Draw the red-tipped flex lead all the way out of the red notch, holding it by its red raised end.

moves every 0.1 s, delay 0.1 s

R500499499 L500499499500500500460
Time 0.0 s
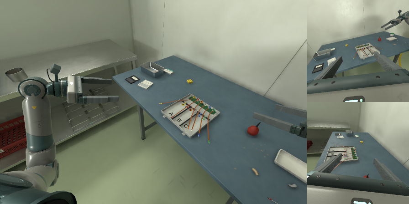C543 R618599345463540584592505539128e639625222 L456587365585533541543499410128e391637292

L507503500500499501460
L519509501499498502460
L535518502498497504460
L549526504497496505460
L558531504496495506478e533513509
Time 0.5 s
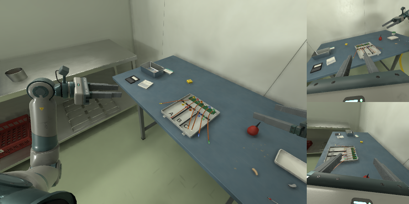C543 R619599345463540584592505539128e639625222 L465592366583537542546499411036e395638293

L562534505496494507500e540515510
L563534505496494507500e544515511
L563535505496494507500e547514511
L562536504496494507500e549514509
L562536504496494507500e552513507
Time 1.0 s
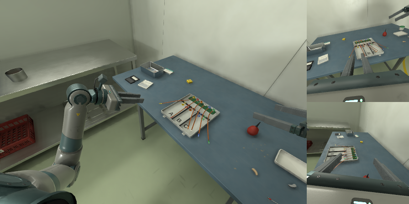C543 R618599345463540584592505539128e639625222 L490606369575547546553498415026e412644297

L562537504496494507500e554512505
L562538505496494507500e555511502
L561540504496494508500e555510500
L560541504496494508500e554509497
L553538503496495507500e548507496
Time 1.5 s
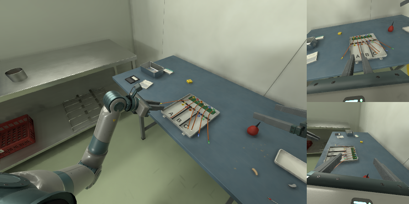C543 R618599345463540584592505539128e639625222 L514622372566557549560499420026e433649298

L543532503497496506500e539505495
L529522502
L516512501499498502500
L506505500
hold
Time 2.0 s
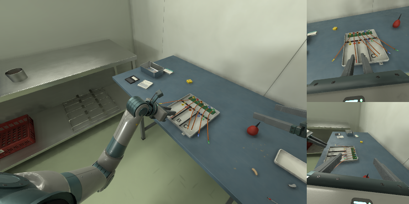C543 R618599345463540584592505539128e639625222 L526631373561562550563500422026e443650297

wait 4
L498499499
L497498499
hold
hold
hold
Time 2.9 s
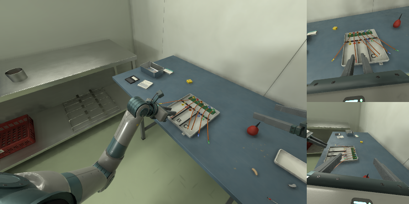C543 R618599345463540584592505539128e639625222 L526631373561562550563500422026e443650297

L499501501
L497510508497500503500
L495521517495501507500
L494528523493501509500
L494530524492500510500
L497529518491500511500e501485526
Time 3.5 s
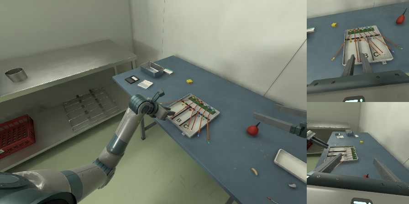C543 R618599345463540584592505539128e639625222 L525638378557568546562500422026e443648302

L500526512491500512500e499483529
L501523506493500509500e497487521
L500520502
L498514501
L496507503
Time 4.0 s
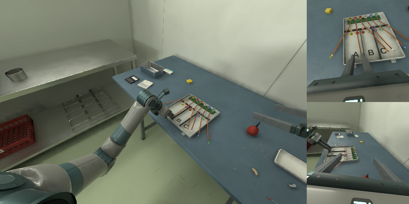C543 R618599344463540584592505539128e639625222 L525648382548579538562500422026e442644308

L492503508
L489501512
L489496512
L493492507
L501491497
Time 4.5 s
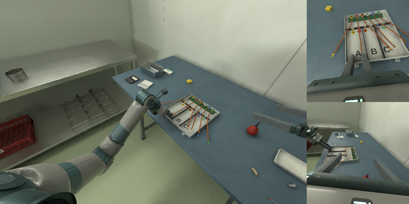C543 R618599345463540584592505539128e639625222 L523649385548579538562499422026e440642310

L508492488
L509498486
L507502490
L503506496
L501506499
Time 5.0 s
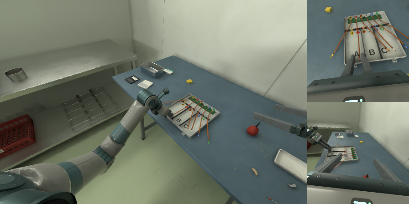C543 R618599344463540584592505539128e639625222 L525647382548579538562500422026e442643309

L499505500
hold
hold
hold
L499500499500500500474
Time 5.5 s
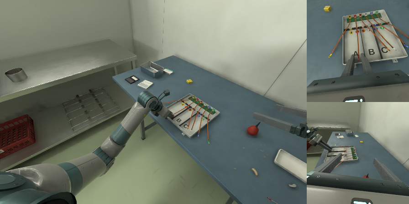C543 R618599344463540584592505539128e639625222 L526649382548579538562500422026e441643309

hold
hold
hold
hold
hold
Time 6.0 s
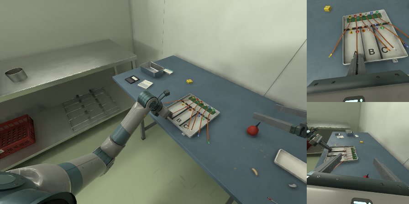C543 R618599344463540584592505539128e639625222 L525649382548579539563500422004e441643309

L499492499
L500484500499500501500e499490515
L500472503499501502500e493478530
L501463506498502502500e489467543
L501455512498505502500e491459549
L501451520499507501500e489452552
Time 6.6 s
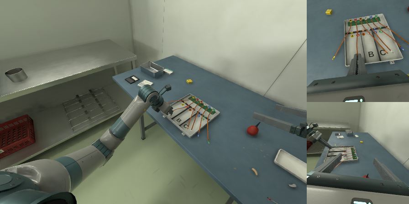C543 R618599344463540584592505539128e639625222 L526639384547580537561500421004e439635319

L499454529500512499500e486454545
L495464535502516495500
L487486536504518491500
L480508533506518487500
L477529526507515484500
